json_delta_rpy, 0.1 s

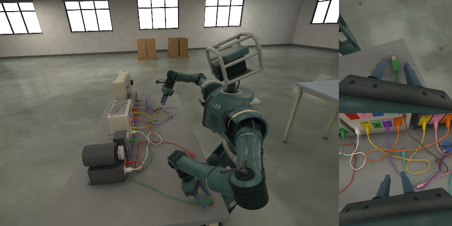R 356 -371 172, 37 6 -93, 17 -99 0, 29. L 237 333 26, -52 32 -79, 54 84 -1, 49. Base. Camera 420 808 672, -8 -89 -45, -99 11 -3

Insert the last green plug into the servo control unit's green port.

{"left": {"position": {"x": -0.1, "y": 0.4, "z": -2.6}}}
